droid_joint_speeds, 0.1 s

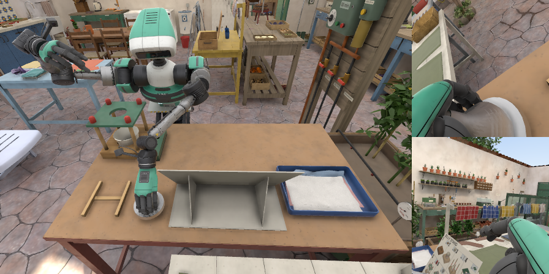R joints 128 60 -75 88 140 -56 4, 521 -137 485, 0 76 -65, 71 46 53, 96, tips 15 -12 123, 23 106 124, 6 106 125, -10 40 66, -22 39 59. L joints 113 3 -118 42 91 -50 45, 759 36 62, 1 0 -100, -100 0 -1, 72, tips 14 -2 125, 21 -89 126, 4 -89 125, -12 -85 121, -28 -86 109. Torso joints 162. Base. Camera 1163 283 696, -77 -3 -63, -2 100 -3

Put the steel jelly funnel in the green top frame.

[0.00, 0.01, 0.00, 0.02, 0.00, 0.01, 0.01, 0.05, 0.000, 0.071, 0.010, 0.000, -0.041, 0.005, 0.000, -0.041, 0.000, 0.000, 0.000, 0.000, 0.000, 0.000, 0.000, 0.10, 0.01, 0.08, 0.01, 0.02, -0.12, -0.05, 0.40, 0.000, 0.000, 0.000, 0.000, 0.000, 0.000, 0.000, 0.000, 0.000, 0.000, 0.000, 0.000, 0.000, 0.000, 0.000, 0.000, 0.000, 0.000, 0.00]
